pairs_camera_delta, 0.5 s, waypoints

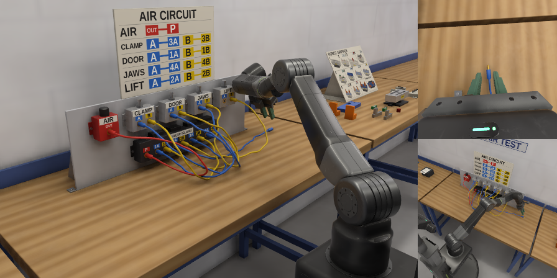R 259 -102 1696, 35 69 64, 74 22 -64, 26. Base. Camera 555, -1 -94 -34

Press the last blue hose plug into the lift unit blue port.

position x=+1 y=+19 z=+6 rotation rx=+0.0 ry=-0.1 rz=+0.0 | base forward=+0 left=+0 turn_left=+0.0
